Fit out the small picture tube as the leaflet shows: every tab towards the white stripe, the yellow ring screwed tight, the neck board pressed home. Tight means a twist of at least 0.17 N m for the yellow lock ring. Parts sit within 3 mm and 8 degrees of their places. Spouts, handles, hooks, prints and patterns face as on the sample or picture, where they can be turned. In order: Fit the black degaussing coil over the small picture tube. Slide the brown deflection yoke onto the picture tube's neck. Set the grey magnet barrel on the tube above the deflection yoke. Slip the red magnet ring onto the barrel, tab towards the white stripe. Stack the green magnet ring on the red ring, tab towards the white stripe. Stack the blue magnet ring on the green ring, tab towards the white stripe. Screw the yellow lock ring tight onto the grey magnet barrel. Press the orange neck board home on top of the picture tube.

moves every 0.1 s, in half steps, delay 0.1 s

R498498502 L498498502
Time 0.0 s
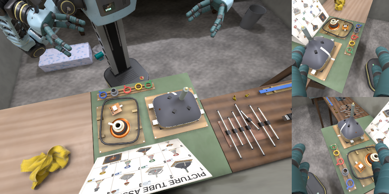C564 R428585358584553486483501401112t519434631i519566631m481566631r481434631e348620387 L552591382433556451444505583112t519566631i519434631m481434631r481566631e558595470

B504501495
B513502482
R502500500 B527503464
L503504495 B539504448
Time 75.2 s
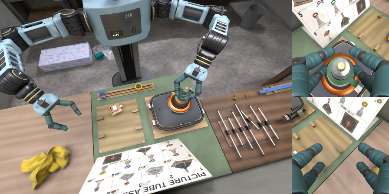C564 R416631293559571462446500416058t519463631i519537631m481537631r481463631e343603378 L532625316460571442418500557022t519522629i519483628m481471631r481529631e581608416

hold
Lt500502501i500497501m500510498r500490498
Lt500508501i500489502m500501499r500498499
L500500502t500514502i500482503m500494500r500506500
Lt500513501i500482502m500492500r500508500
Li500488501m500492500r500508500
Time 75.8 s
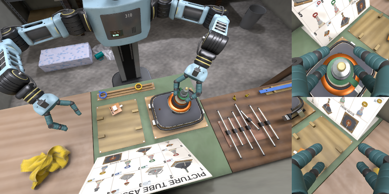C564 R416631293559571462446500416058t519463631i519537631m481537631r481463631e343603378 L532625316460571442418500557043t519531631i519472631m481468631r481531631e581608416

Lm500495500r500505500
Lm500498500r500502500
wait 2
R504504516500496500500t500499500i500501500m500501500r500499500 L505490509
R508512531500492498500 L511478521
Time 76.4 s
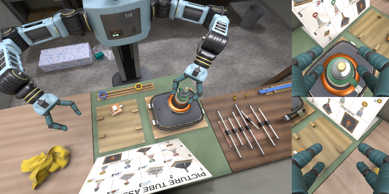C564 R416631293559571462446500416058t519463631i519537631m481537631r481463631e343603378 L532625316460571442418500557057t519537631i519463631m481463631r481537631e581608416

R514524561499486496500 L523456537
R521534584497478496500 L533440552
R527546607497472496500 L550430570
R531554621499468494500 L564430582500498500500
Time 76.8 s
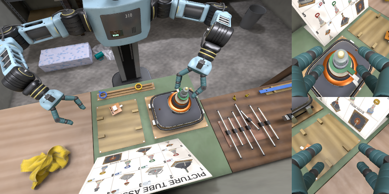C564 R419635302563570466453500412059t519462631i519537631m481538631r481462631e341605382 L536618321460571442418500557057t519537631i519463631m481463631r481537631e583607419

R532560629499464494500 L579442592500494500500
R534564633499464494500e482518561 L588458599500490500500e515492565
R534570631499462494500 L595478602500488500500e508490616
R533574627499462494500e491516552 L597494602500488500500
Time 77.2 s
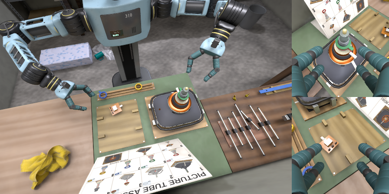C564 R424644321570568477469500405059t519462631i519537631m481538631r481462631e338607392 L548610335462571441416500554057t519537631i519463631m481463631r481537631e586605432

R530578617499464494500 L592504597498488500500
R526576605501466494500 L585508589500488500500
R521566580501474494500 L566510572
R514552557501480496500 L549508552502494500500
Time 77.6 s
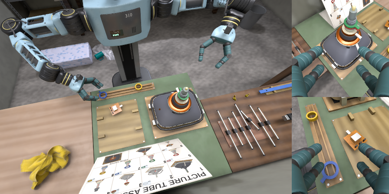C564 R429657340576565491489500401059t519462631i519537631m481538631r481462631e336609400 L563610350466570437412500548057t519537631i519463631m481463631r481537631e585603454

R507532533 L528506530
L514502516500498500500
R501506508 L505500507
R501502504500498500500
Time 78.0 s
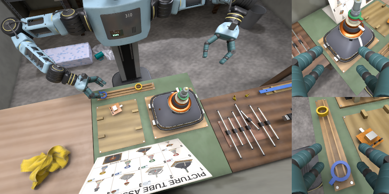C564 R430661344577564495494500400059t519462631i519537631m481538631r481462631e336609401 L567611354467570437412500547057t519537631i519463631m481463631r481537631e585603458

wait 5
R498500500
L498498502
hold
hold
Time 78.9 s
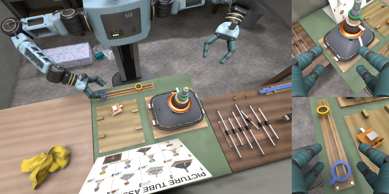C564 R430661344577564496494500400059t519462631i519537631m481538631r481462631e336609400 L567611354467570437412500547057t519537631i519463631m481463631r481537631e584603459

R498512502
R496524503
R496542501
R496552501
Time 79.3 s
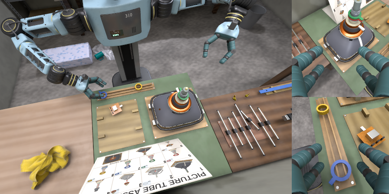C564 R430664345577564496495500400059t519462631i519537631m481538631r481462631e336609400 L567611354467570437412500547057t519537631i519463631m481463631r481537631e584603459

R498552500
R498546502t500506500i500494500m500494500r500506500
R498534502t500512500i500488500m500488500r500512500
R498522502t500512500i500488500m500488500r500512500
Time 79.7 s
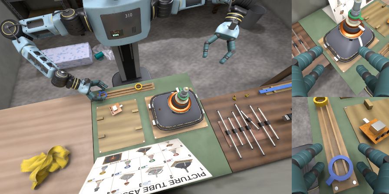C564 R430671344577564496495500400054t519465631i519535631m481536631r481464631e337609397 L567611354467570437412500547057t519537631i519463631m481463631r481537631e584603459

R498512502t500504500i500496500m500496500r500504500
Rt500502499i500496499m500495499r500505499
Rt500504498i500492498m500490498r500510498
Rt500506498i500489497m500487497r500513497
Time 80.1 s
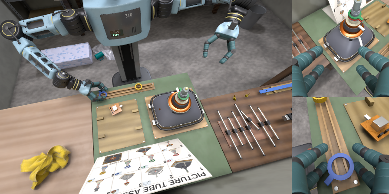C564 R430673344577564496494500400038t519473631i519527631m481530631r481471631e337609396 L567611354467570437412500547057t519537631i519463631m481463631r481537631e584603459

hold
Ri500495499
hold
hold
R500488500500502500500
